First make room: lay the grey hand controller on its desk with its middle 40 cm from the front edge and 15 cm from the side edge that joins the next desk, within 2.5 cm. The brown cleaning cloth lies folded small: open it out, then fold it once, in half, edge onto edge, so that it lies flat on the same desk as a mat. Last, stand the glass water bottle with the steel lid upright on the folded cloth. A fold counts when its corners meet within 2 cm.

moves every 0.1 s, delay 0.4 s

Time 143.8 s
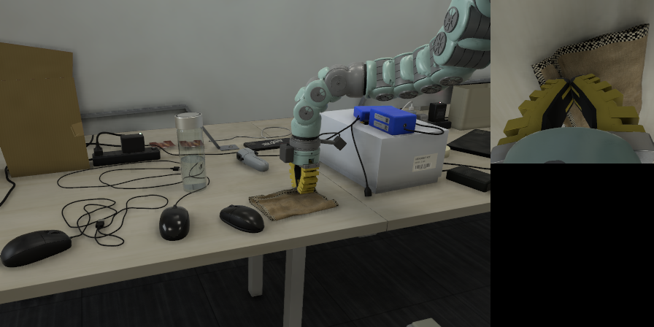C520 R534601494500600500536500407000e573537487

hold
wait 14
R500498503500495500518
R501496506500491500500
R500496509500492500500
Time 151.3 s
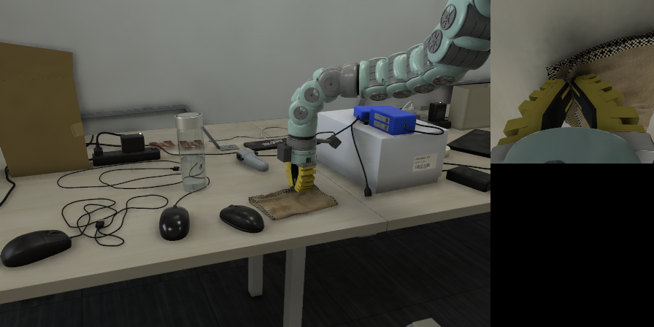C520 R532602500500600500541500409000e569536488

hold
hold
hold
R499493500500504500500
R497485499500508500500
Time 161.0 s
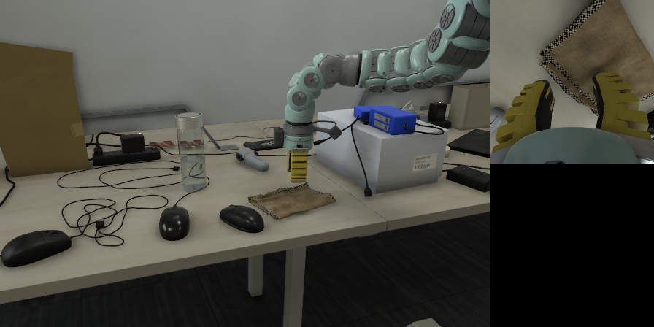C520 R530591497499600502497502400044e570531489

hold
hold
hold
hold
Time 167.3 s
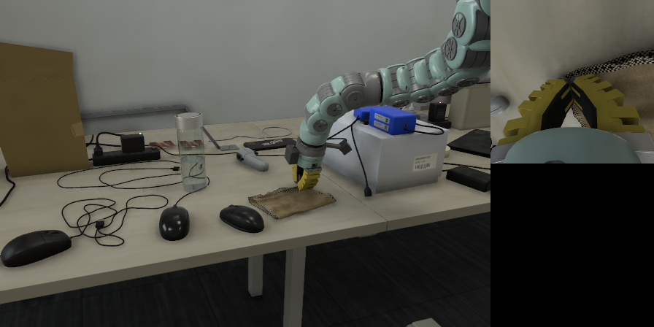C520 R536603505490595529531531410000e579540485

hold
hold
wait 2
R501496497
R502488495499500500500
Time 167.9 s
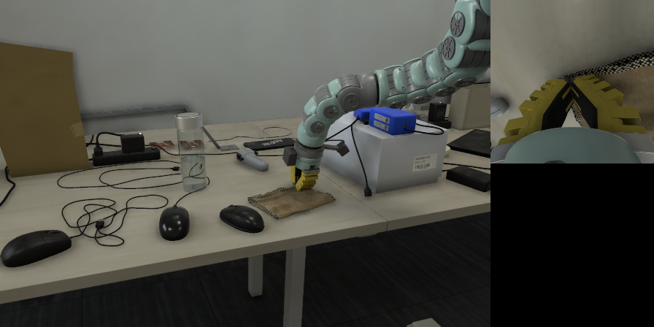C520 R535603506490595529531531410000e578540485

R502480493496500499500
R502478491492501498500
R502479488487502496500
R503483485483502494500
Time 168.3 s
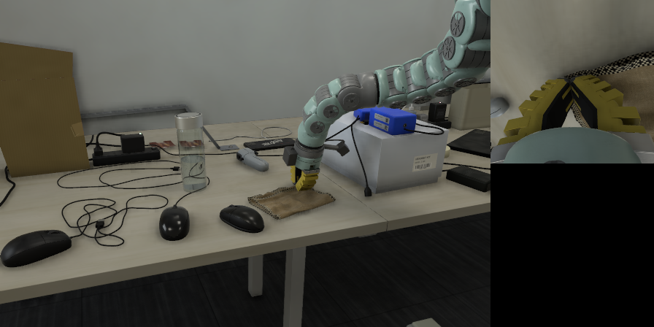C520 R535603506490595529531531410000e579540485

R501485485483502494500
R500487487485501495500
R501492492491500497500
R501497497496500499500
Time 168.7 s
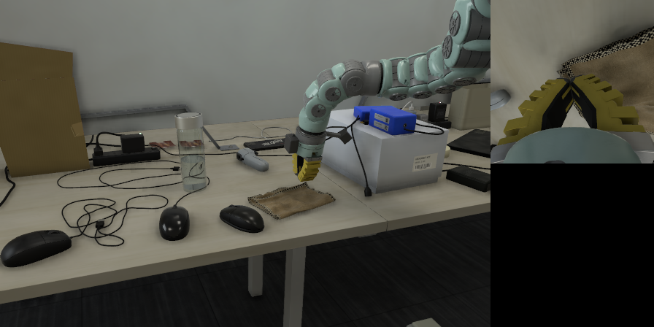C520 R536594501494598517530518406000e579535489

hold
hold
hold
hold
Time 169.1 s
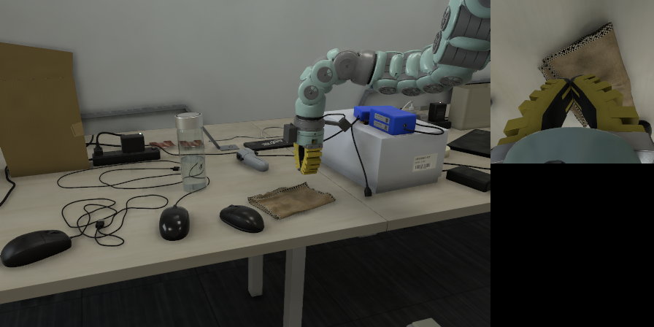C520 R536590497500600501530501405000e577534490

hold
hold
hold
hold
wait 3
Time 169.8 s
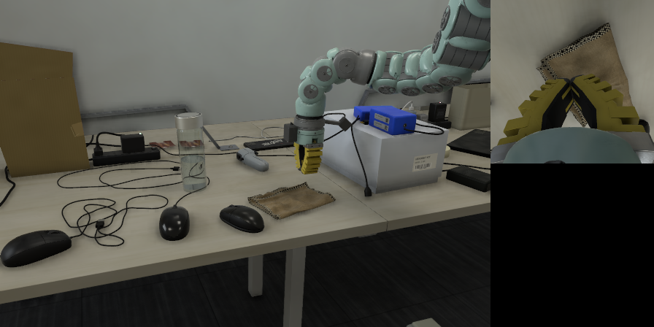C520 R537590497500600500530500404000e577534490

hold
hold
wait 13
R499501497500507500500
R499502493500514500500
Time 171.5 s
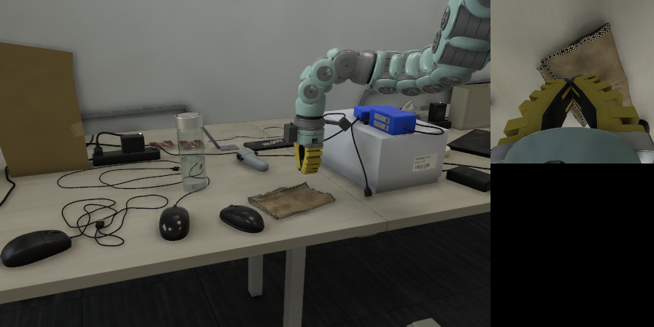C520 R537590497500600500530500404000e577534490

R499504491500519500500
R499504491500520500500
R498504491500520500500
R498504490500520500500
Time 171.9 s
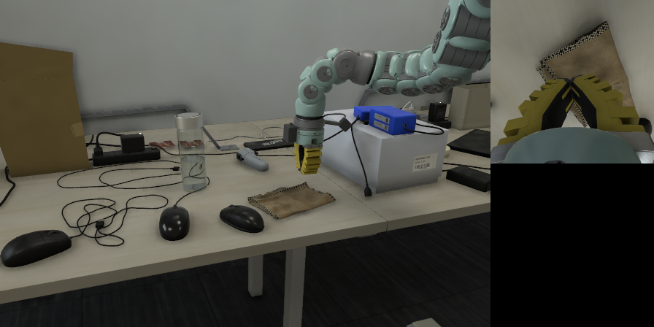C520 R536590496500600500524500403000e576534490

R498504491500520500500e499503494
R499504491500521500500e499504494
R499504491500521500500e499504494
R499505490500520500500
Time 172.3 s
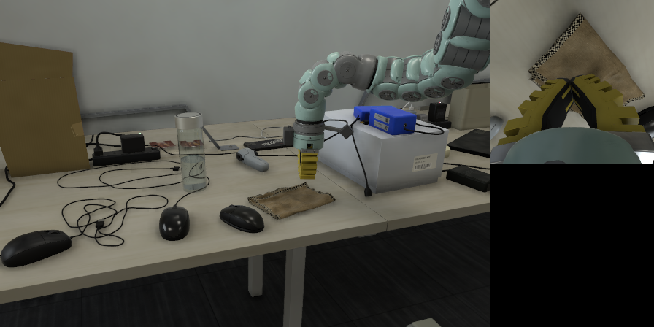C520 R536592492500600500493500400000e576537487

R498505490500520500500
R498504490500520500500
R499504490500520500500
R499504491500520500500
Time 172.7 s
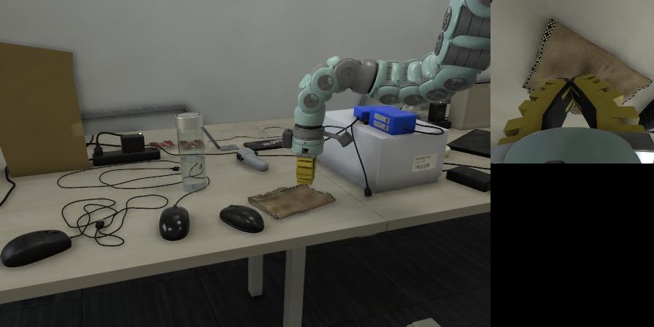C520 R535593488500600501465501406000e575538484

R499505490500520500500
R499504491500520500500
R499505491500520499500
R499506493500519499500
